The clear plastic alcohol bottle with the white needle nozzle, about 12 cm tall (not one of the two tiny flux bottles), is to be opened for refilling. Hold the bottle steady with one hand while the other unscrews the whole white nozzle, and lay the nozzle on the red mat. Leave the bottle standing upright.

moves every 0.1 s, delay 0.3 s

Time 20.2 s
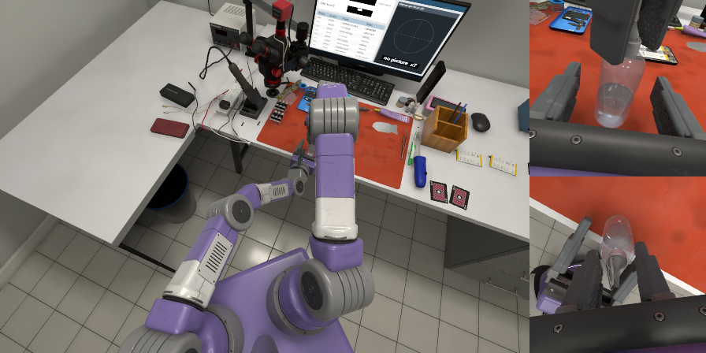C560 R551694402500600500595500531036e537596340 L552704403545517588589500455076e480652310

L499500501500500500496
hold
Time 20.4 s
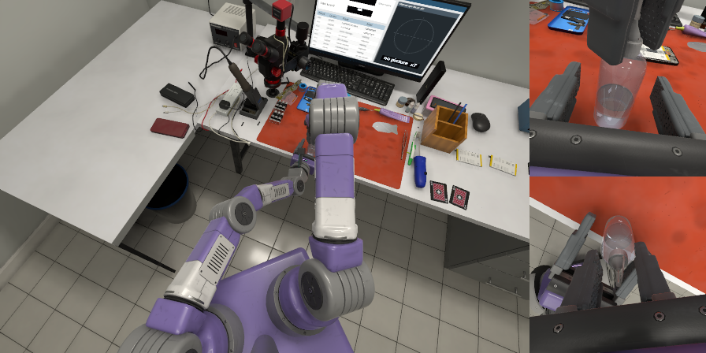C560 R551694402500600500595500531036e537596339 L552705404545517588589500455076e481653310

L500500500500500500496
hold
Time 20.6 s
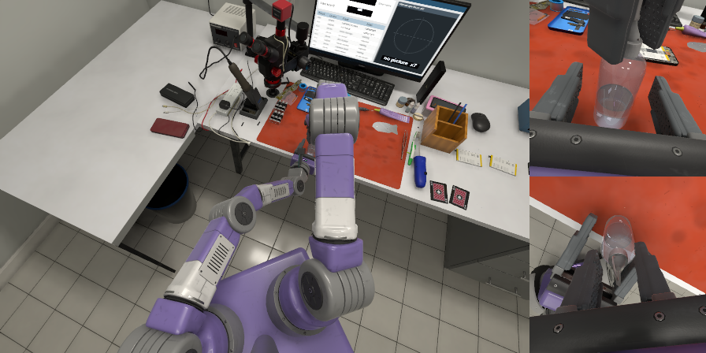C560 R551693402500600500595500531036e537595339 L552704404545517588589500455072e481653310

L500500500500500500496
L500500500
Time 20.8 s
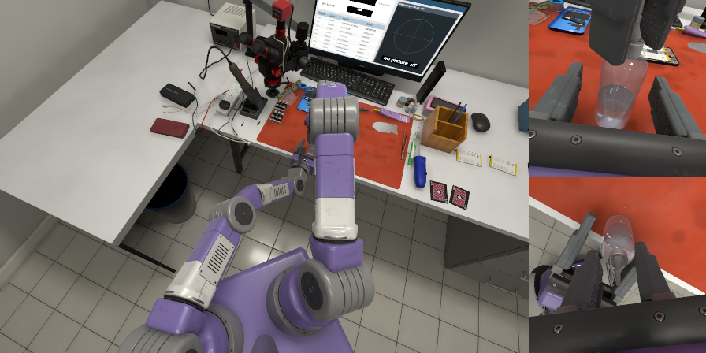C560 R551693402500600500595500531036e537595339 L552704404545517588589500455072e481653310

L500500500500500500496
L500500500500500500496
